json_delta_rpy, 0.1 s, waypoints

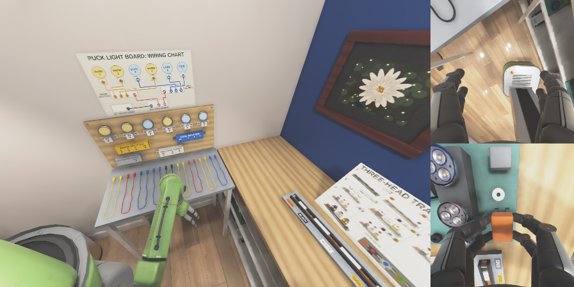R 113 -605 66, 0 0 -100, -51 86 0, 29, tips 18 -22 146, 18 23 146, -18 23 146, -18 -22 146. L 389 243 77, 0 0 -100, 0 -100 0, 126, tips 18 74 147, 18 -74 147, -18 -74 147, -18 74 147. Base. Camera 115 17 771, 77 17 -62, 22 -98 0

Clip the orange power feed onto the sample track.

{"right": {"position": {"x": 32.1, "y": 16.2, "z": 30.5}, "rotation": {"roll": 0.2, "pitch": 0.0, "yaw": 0.0}, "grip": 0.11, "thumb": {"thumb_x": 0.0, "thumb_y": 31.7, "thumb_z": -16.3}, "index": {"index_x": 0.0, "index_y": -45.5, "index_z": -27.4}, "middle": {"middle_x": 0.0, "middle_y": -45.4, "middle_z": -27.4}, "ring": {"ring_x": 0.0, "ring_y": 44.9, "ring_z": -27.2}}, "left": {"position": {"x": -0.2, "y": 0.9, "z": -0.7}, "rotation": {"roll": -0.1, "pitch": 0.1, "yaw": 0.1}}, "base": {"forward": 0.5, "left": 0.2, "turn_left": 0.0}}
